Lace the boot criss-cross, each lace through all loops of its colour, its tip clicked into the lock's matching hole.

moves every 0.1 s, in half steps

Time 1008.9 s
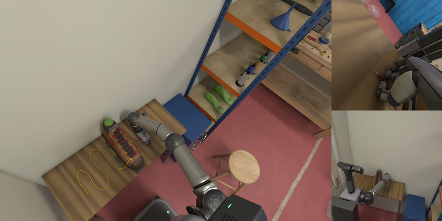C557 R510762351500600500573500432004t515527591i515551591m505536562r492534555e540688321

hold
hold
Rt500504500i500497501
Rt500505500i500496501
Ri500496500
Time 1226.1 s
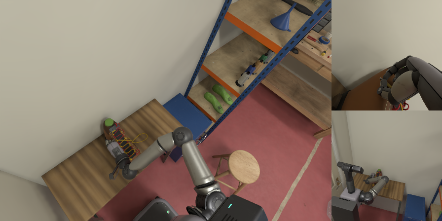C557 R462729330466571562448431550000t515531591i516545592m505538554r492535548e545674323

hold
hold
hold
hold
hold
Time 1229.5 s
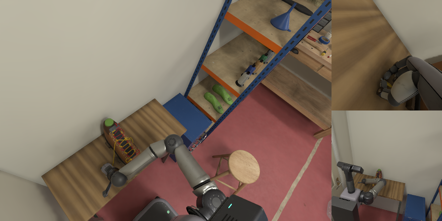C557 R462762300500600500427500568002t515529591i515548592m505538554r492535548e539689320

Rm500499506r500499504
Rt500499500i500503500m500499506r500499505
Rm500499505r500499504
Rm500500502r500500503
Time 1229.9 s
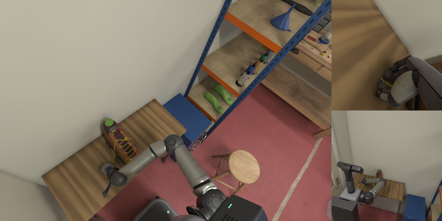C557 R462762300500600500427500568005t514527591i515552592m505536561r492534554e539689320

Rm500500502r500500502
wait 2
Rm500500501
R500498500
R505490503
R511480511
R520478520
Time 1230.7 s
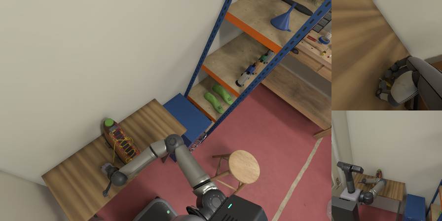C557 R462761300500600500427500568005t514527591i515552592m505536562r492534555e540689321

R524482525e531494517
R521490520
R513496512
hold
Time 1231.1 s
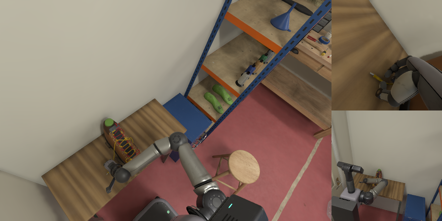C557 R465759304500600500426500568005t514527591i515552592m505536562r492534555e544688323

hold
hold
R498500499500490500500
R496504499500480500500
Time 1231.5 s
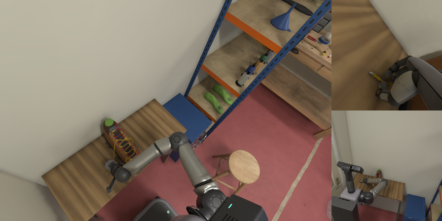C557 R465759304500600500426500567005t514527591i515552592m505536562r492534555e545688323

R492508500502466501500
R492512500502460501500
R492516500502466501500
R494516498
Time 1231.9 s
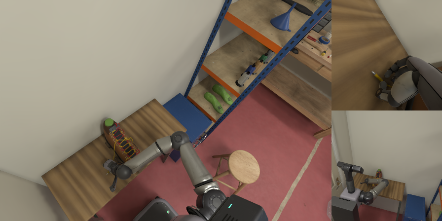C557 R464761304500600500415500553005t514527591i515552592m505536562r492534555e546687324

R499514498500490500500
hold
hold
hold
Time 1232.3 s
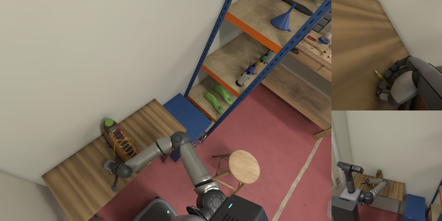C557 R464762304500600500413500549005t514527591i515552592m505536562r492534555e546688324

Rt500504500i500496500
Rt500505500i500495500
Ri500495500
Rt500503500i501495500
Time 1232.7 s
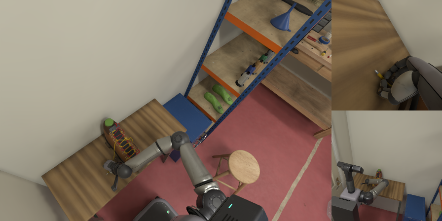C557 R464762304500600500413500549000t515531591i515547592m505536562r492534555e546688324

Rt500503500i501495500
Rt500503500i500498500
Rt500502499i500498499
Rt501504497i501495497m500500497r500500498
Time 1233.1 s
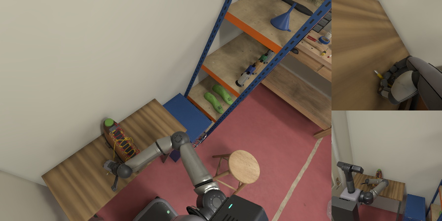C557 R464762304500600500413500549000t514532591i516545592m505536562r492534555e546688324

hold
Ri501495498r500500497
Rm500500497
hold
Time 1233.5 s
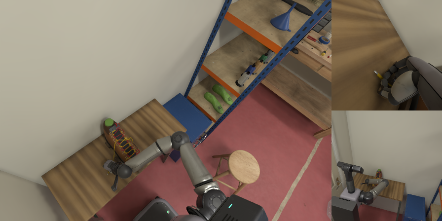C557 R464762304500600500413500549000t515532590i516545592m505537558r492534552e546688324

Rm500500497r500500498
hold
Rm500500498r500500498
R499496498
R501480498
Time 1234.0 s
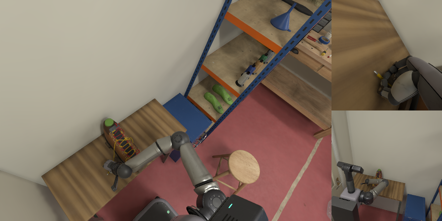C557 R464762304500600500413500549000t515532590i516545592m505537555r492534550e546688324

R500454500m500501499r500501499
R500408500
R502368499503502505500e530438512
R508336492506508516500
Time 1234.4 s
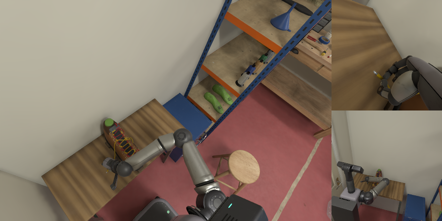C557 R464749304499600501413499550000t515532590i516545592m505537555r492535549e548681325

R515320483511514530500
R521312477515520545500
R524310471520526557500e547440504
R527310468523528562500e539444500
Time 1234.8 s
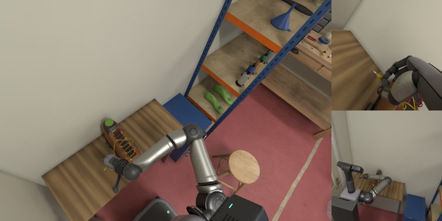C557 R466721302477597510422475557000t515532590i516545592m505537555r492535549e555671327

R527310470524530564500e526446495
R526310474524528564500e516442488
R524310480525526563500e512438485
R523312485523524560500e510438480
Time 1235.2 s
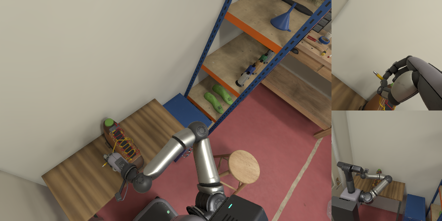C557 R469692299449582527444445562000t515532590i516545592m505537555r492535549e559662325

R523312492524522556500e512438478
R521312499525520552500e516440477
R520312503526518550500e519442476
R517312507524518550500e519444476
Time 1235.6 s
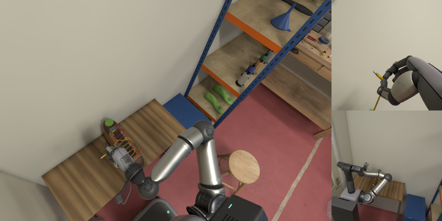C557 R472662299432561542469425559000t515532590i516545592m505537555r492535549e561653322

R516312509524516548500e517446474
R516312509524516548500e516448473
R516314509526516548500e512452472
R516320509524516548500e506454471
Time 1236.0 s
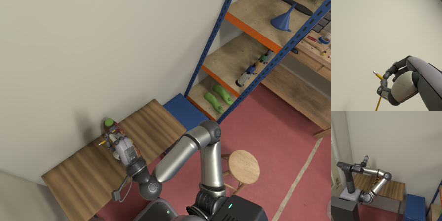C557 R474633302424536554494413550000t515532590i516545592m505537555r492535549e564645318

R514330508523516546500e502458469
R511358507519514536500e500466475
R507394504516510527500
R504436501
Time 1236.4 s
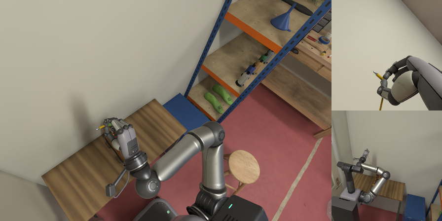C557 R476611303423516562514410541000t515532590i516545592m505537555r492535549e564639314

R502466501
hold
R501496498501500502500
hold
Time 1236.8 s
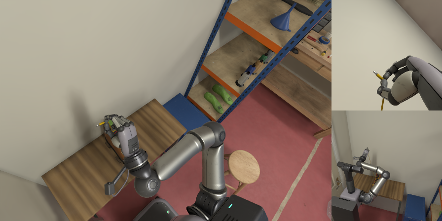C557 R476609303423513563517410540000t515532590i516545592m505537555r492535549e564638313

hold
hold
hold
hold
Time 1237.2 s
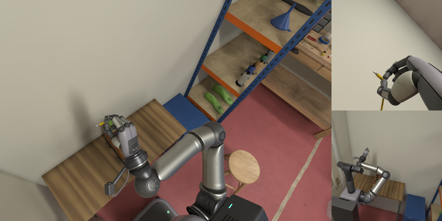C557 R476609303423513563517410539000t515532590i516545592m505537555r492535549e564638313

R499498498
hold
hold
hold
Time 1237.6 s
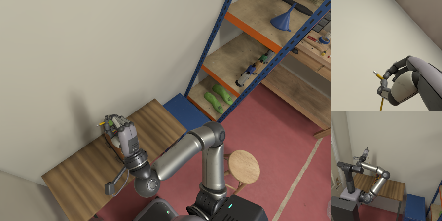C557 R476609303423513563517410540000t515532590i516545592m505537555r492535549e564638313

hold
hold
hold
hold
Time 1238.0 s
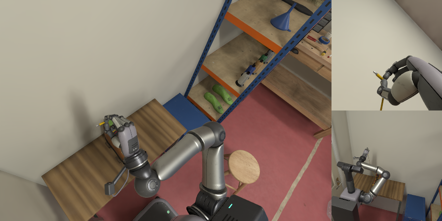C557 R476609303423513563517410540000t515532590i516545592m505537555r492535549e564638313

hold
hold
hold
hold
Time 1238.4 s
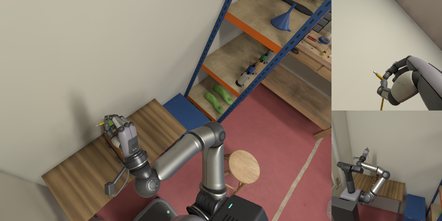C557 R476609303423513563517410540000t515532590i516545592m505537555r492535549e564638313

hold
hold
hold
hold
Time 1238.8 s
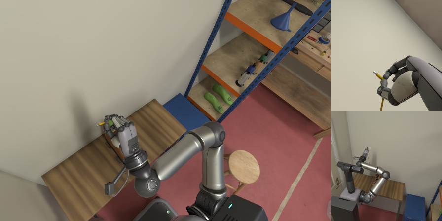C557 R476609303423513563517410540000t515532590i516545592m505537555r492535549e564638313

hold
hold
hold
hold
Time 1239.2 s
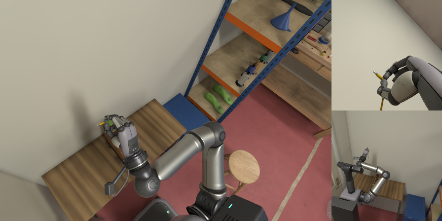C557 R476609303423513563517410540000t515532590i516545592m505537555r492535549e564638313

hold
hold
hold
hold
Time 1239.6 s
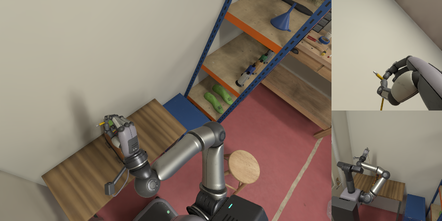C557 R476609303423513563517410540000t515532590i516545592m505537555r492535549e564638313

hold
hold
hold
hold
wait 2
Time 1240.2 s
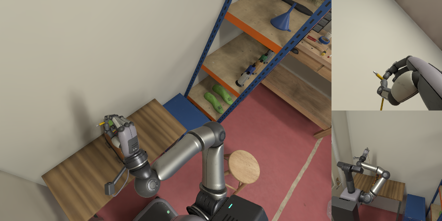C557 R476609303423513563517410540000t515532590i516545592m505537555r492535549e564638313

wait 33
R494518492496498491500
R490540485493496480500
R478578473486492461500
R471612463480488445500e482510504
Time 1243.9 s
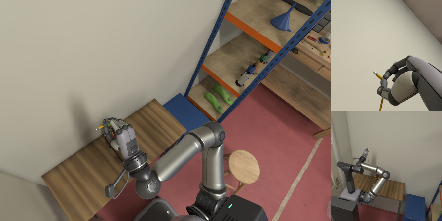C557 R475614302424521561509410542000t515532590i516545592m505537555r492535549e564638313

R462642455475484431500e472514505
R458658449473482422500e462518504
R456666449470482419500e451518499
R453672450468486419500e437522496
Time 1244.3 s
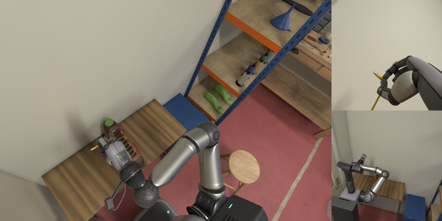C557 R469637295433556550473420553000t515532590i516545592m505537555r492535549e559641314

R452674462456502424500e419526486
R452674479448522430500e403528476
R454664502439550442500e402514457
R458652524435574456500e411496439
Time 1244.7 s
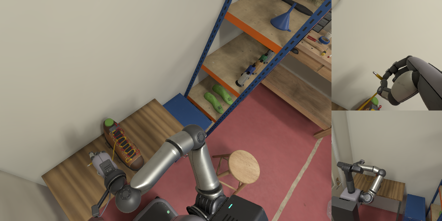C557 R463665291463586534452451572000t515532590i516545592m505537555r492535549e545644311

R464632540436594468500e420484427
R473614553439606480500e428484423
R481596557442614491500e434494430
R488584559444616500500e440510447
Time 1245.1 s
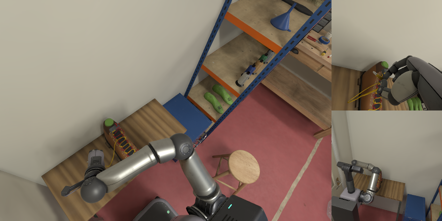C557 R459685297490599514492485599000t515532590i516545592m505537555r492535549e534642300

R495570557447618511500e452526471
R502558552452618518500
R510546546456618525500
R518538542461618531500
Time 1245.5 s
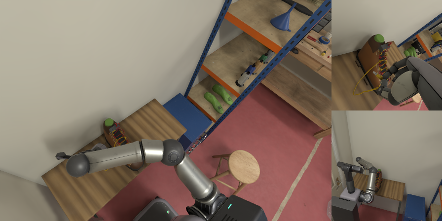C557 R458695305486599494551513585000t515532590i516545592m505537555r492535549e527647297

R523534539464620534500
R525530538463620536500
R527530538465620538500
R529528539464618540500
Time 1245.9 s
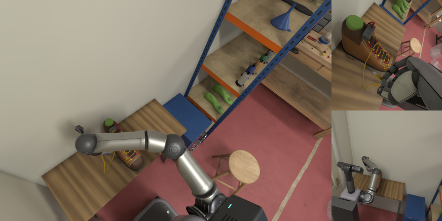C557 R460700311462592491585538535000t515532590i516545592m505537555r492535549e531652305

R533528546462612550500
R539526554463604562500
R548526567466592580500
R557526573472580590500
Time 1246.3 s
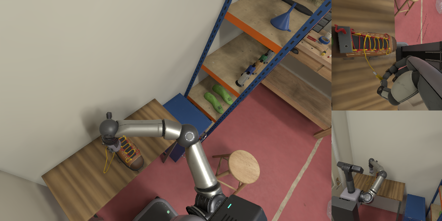C557 R465704320435576504573564478000t515532590i516545592m505537555r492535549e549654319

R554534570477562585500
R542542561483546572500
R524554548489528547500
R509562536495514526500
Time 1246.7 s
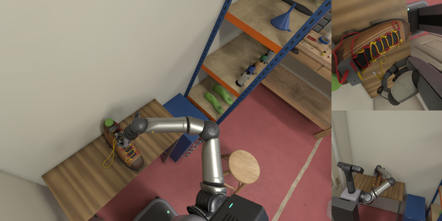C557 R471710331414546521533583454000t515532591i516545592m505537555r492535549e573662327

R501562527
R499558520
R500540515
hold
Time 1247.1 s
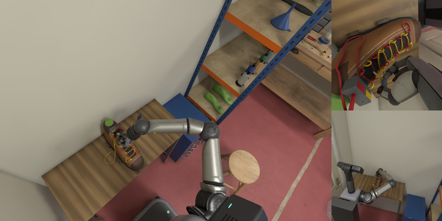C557 R471718335412542522528584453000t515532591i516545592m505537555r492535549e574667328

hold
hold
hold
R499502504503508497500
